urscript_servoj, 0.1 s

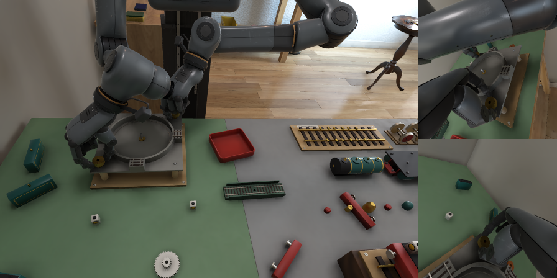R joints 13 10 -19 100 -24 -108 83, 530 -270 78, -1 0 -100, 33 -94 0, 10, tips 17 28 123, 25 64 125, 6 44 65, -13 42 58. L joints 53 40 -89 128 16 -65 67, 378 -82 80, 1 1 -100, -71 70 0, 12, tips 17 -26 123, 25 -65 125, 6 -45 63, -14 -43 56. Torso joints 687. Base. Camera 903 -113 510, -68 18 -71, 17 98 9
servoj([0.2231, 0.1813, -0.3246, 1.7509, -0.4270, -1.8826, 1.4441]) # right
rq_move(229) # right
set_thumb([0.017, 0.028, 0.123]) # right
set_index([0.025, 0.064, 0.125]) # right
set_middle([0.006, 0.044, 0.065]) # right
set_ring([-0.013, 0.042, 0.058]) # right
servoj([0.9210, 0.6940, -1.5567, 2.2272, 0.2845, -1.1397, 1.1629]) # left
rq_move(223) # left
set_thumb([0.017, -0.026, 0.123]) # left
set_index([0.025, -0.065, 0.125]) # left
set_middle([0.006, -0.045, 0.063]) # left
set_ring([-0.014, -0.043, 0.056]) # left
set_torso([0.687])
set_base([0.000, 0.000, 0.0000])

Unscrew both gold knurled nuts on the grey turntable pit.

servoj([0.1149, 0.3099, -0.3450, 1.9135, -0.2751, -1.6690, 1.1507]) # right
rq_move(255) # right
set_thumb([0.018, 0.039, 0.121]) # right
set_index([0.024, 0.053, 0.122]) # right
set_middle([0.006, 0.045, 0.064]) # right
set_ring([-0.013, 0.043, 0.057]) # right
servoj([1.0819, 0.7805, -1.6239, 2.2077, 0.5443, -0.7944, 0.7743]) # left
rq_move(209) # left
set_thumb([0.017, -0.021, 0.123]) # left
set_index([0.026, -0.070, 0.124]) # left
set_middle([0.006, -0.044, 0.064]) # left
set_ring([-0.013, -0.042, 0.057]) # left
set_torso([0.688])
set_base([0.000, 0.000, -0.0002])
